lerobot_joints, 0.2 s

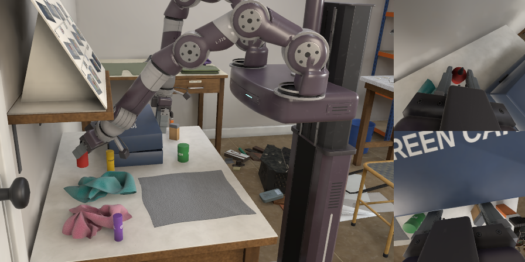R joints 26 22 63 86 39 4 -64, 350 -320 77, 10 0 -99, 0 -100 0, 87. L joints -20 63 44 35 117 19 -134, 630 -91 88, 55 -51 -66, -68 -73 0, 34. Torso joints 796. Base. Camera 553 1064 574, -23 -91 -35, -97 23 3
{"right_j1.pos": 26.0, "right_j2.pos": 22.4, "right_j3.pos": 63.4, "right_j4.pos": 85.9, "right_j5.pos": 38.5, "right_j6.pos": 3.8, "right_j7.pos": -64.3, "right_grip.pos": 93, "left_j1.pos": -20.3, "left_j2.pos": 63.1, "left_j3.pos": 44.2, "left_j4.pos": 35.1, "left_j5.pos": 117.1, "left_j6.pos": 18.9, "left_j7.pos": -133.7, "left_grip.pos": 36, "t1.pos": 796.3, "forward.pos": 0.0, "left.pos": 0.0, "turn_left.pos": 0.0}

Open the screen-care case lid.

{"right_j1.pos": 25.8, "right_j2.pos": 23.5, "right_j3.pos": 65.4, "right_j4.pos": 82.8, "right_j5.pos": 39.1, "right_j6.pos": 3.7, "right_j7.pos": -64.7, "right_grip.pos": 93, "left_j1.pos": -18.6, "left_j2.pos": 53.1, "left_j3.pos": 55.2, "left_j4.pos": 37.5, "left_j5.pos": 121.6, "left_j6.pos": 21.5, "left_j7.pos": -140.3, "left_grip.pos": 34, "t1.pos": 799.9, "forward.pos": 0.0, "left.pos": 0.0, "turn_left.pos": 0.0}
